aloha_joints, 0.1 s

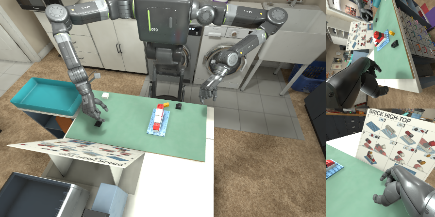R joints 98 53 -123 93 93 -19 39, 536 -214 91, -6 42 -90, 99 14 -1, 30, tips 15 16 125, 15 78 125, 7 44 74, -10 41 66, -22 39 59. L joints 7 89 -29 135 46 -33 -7, 369 302 110, 45 25 -86, -49 87 0, 31, tips 15 -15 125, 15 -79 125, 6 -43 74, -10 -40 66, -22 -39 60. Torso joints 379. Base. Camera 930 170 781, -57 -11 -81, -18 98 -1
[0.128, 1.558, -0.512, 2.351, 0.799, -0.578, -0.116, 0.32, 0.015, -0.015, 0.125, 0.015, -0.079, 0.125, 0.006, -0.043, 0.074, -0.010, -0.040, 0.066, -0.022, -0.039, 0.060, 1.709, 0.922, -2.150, 1.623, 1.630, -0.338, 0.678, 0.32, 0.015, 0.016, 0.125, 0.015, 0.078, 0.125, 0.007, 0.044, 0.074, -0.010, 0.041, 0.066, -0.022, 0.039, 0.059, 0.379, 0.000, 0.000, 0.000]

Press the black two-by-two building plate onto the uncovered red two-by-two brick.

[0.128, 1.558, -0.512, 2.351, 0.799, -0.578, -0.116, 0.32, 0.015, -0.015, 0.125, 0.015, -0.078, 0.125, 0.006, -0.044, 0.074, -0.010, -0.041, 0.065, -0.022, -0.039, 0.060, 1.657, 0.969, -2.144, 1.593, 1.627, -0.250, 0.763, 0.32, 0.015, 0.016, 0.125, 0.015, 0.078, 0.125, 0.007, 0.044, 0.074, -0.010, 0.041, 0.065, -0.021, 0.039, 0.059, 0.379, 0.000, 0.000, 0.000]
